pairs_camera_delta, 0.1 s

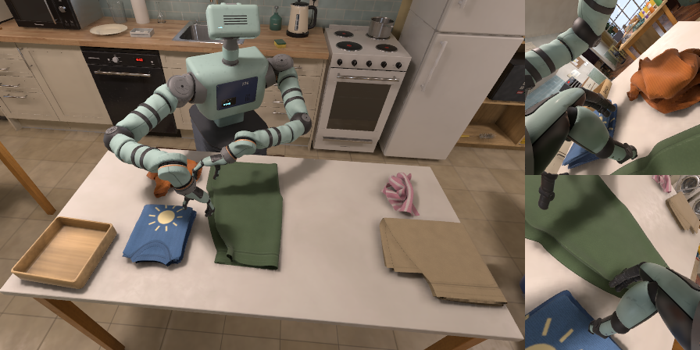R -219 114 888, -36 68 64, 93 25 26, 59, tips 13 5 105, 17 76 106, 4 78 105. L -210 5 1004, -35 74 58, 89 6 45, 59, tips 13 -5 105, 18 -77 106, 4 -77 105. Base. Camera 1610, 2 -72 -70

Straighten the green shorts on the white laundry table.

R: position x=+2 y=-15 z=+0 rotation rx=-0.5 ry=+6.8 rz=+3.4 grip=+3 thumb thumb_x=+0 thumb_y=-5 thumb_z=+0 index index_x=+0 index_y=+2 index_z=+0 middle middle_x=+0 middle_y=+0 middle_z=+0 | L: position x=+31 y=-6 z=-8 rotation rx=+1.3 ry=-2.0 rz=-4.4 grip=-1 thumb thumb_x=+0 thumb_y=+2 thumb_z=+0 index index_x=-1 index_y=-1 index_z=+0 middle middle_x=+0 middle_y=+0 middle_z=+0
